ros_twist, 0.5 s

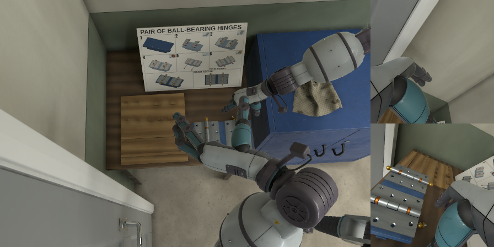R 514 -405 68, -1 15 -99, 98 19 2, 77, tips 22 -6 153, 22 127 154, 9 55 93. L 616 -146 707, 43 -82 -37, -85 -51 14, 119, tips 21 14 152, 30 -130 154, 6 -130 154. Base. Camera 602 88 1385, 8 -27 -96, -96 -29 0

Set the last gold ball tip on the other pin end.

right_twist: {linear: {x: 0.037, y: -0.001, z: -0.043}, angular: {x: 0.05, y: 0.03, z: 0.42}}
right_gripper: {position: 0.049}
right_thumb: {thumb_x: 0.001, thumb_y: 0.029, thumb_z: -0.006}
right_index: {index_x: -0.002, index_y: -0.031, index_z: -0.001}
right_middle: {middle_x: 0.000, middle_y: 0.000, middle_z: 0.000}
left_twist: {linear: {x: 0.000, y: 0.000, z: 0.000}, angular: {x: 0.00, y: 0.00, z: 0.00}}
left_gripper: {position: 0.119}
left_thumb: {thumb_x: 0.000, thumb_y: 0.000, thumb_z: 0.000}
left_index: {index_x: 0.000, index_y: 0.000, index_z: 0.000}
left_middle: {middle_x: 0.000, middle_y: 0.000, middle_z: 0.000}
cmd_vel: {linear: {x: 0.000, y: 0.000}, angular: {z: 0.000}}
